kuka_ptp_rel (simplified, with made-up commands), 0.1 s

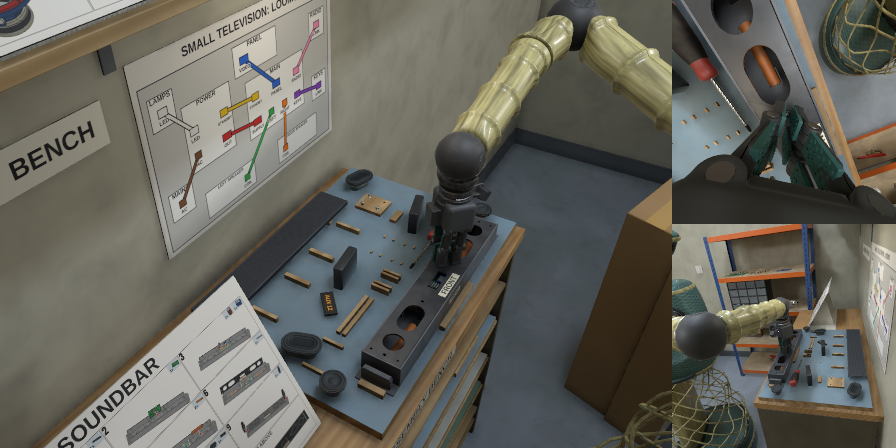R joints 114 55 65 126 98 78 -138, 588 -209 88, 0 0 -100, -43 90 0, 8. Torso joints 570. Base. Camera 631 727 897, 15 -77 -62, -98 -18 -1

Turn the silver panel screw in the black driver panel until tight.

PTP_REL {A1 0.64, A2 0.14, A3 -0.75, A4 -0.02, A5 0.12, A6 -0.34, A7 10.96}
GRIP(0.0)
